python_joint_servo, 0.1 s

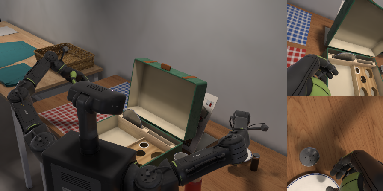R joints 107 44 -121 59 -70 83 -5, 590 -409 46, 55 14 -82, -80 -21 -57, 22, tips 15 28 125, 21 66 126, 4 66 126, -13 66 121, -28 68 109. L joints 114 61 -98 55 144 -96 20, 483 357 275, -44 -77 -47, -88 26 40, 50, tips 15 -14 124, 21 -79 126, 4 -80 125, -12 -80 122, -27 -82 109. Torso joints 286. Base. Camera -748 -580 1021, 80 39 -46, 45 -89 1
right.servo_j([1.876, 0.776, -2.114, 1.024, -1.216, 1.453, -0.095])
right.gripper.move(0.022)
right.move_thumb(0.015, 0.028, 0.125)
right.move_index(0.021, 0.066, 0.126)
right.move_middle(0.004, 0.066, 0.126)
right.move_ring(-0.013, 0.066, 0.121)
right.move_little(-0.028, 0.068, 0.109)
left.servo_j([1.988, 1.068, -1.713, 0.951, 2.517, -1.672, 0.343])
left.gripper.move(0.050)
left.move_thumb(0.015, -0.014, 0.124)
left.move_index(0.021, -0.079, 0.126)
left.move_middle(0.004, -0.080, 0.125)
left.move_ring(-0.012, -0.080, 0.122)
left.move_little(-0.027, -0.082, 0.109)
torso.move(0.286)
base.move(0.000, 0.000, 0.000)

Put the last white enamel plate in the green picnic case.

right.servo_j([1.868, 0.776, -2.114, 1.024, -1.217, 1.445, -0.095])
right.move_ring(-0.013, 0.065, 0.121)
right.move_little(-0.028, 0.067, 0.109)
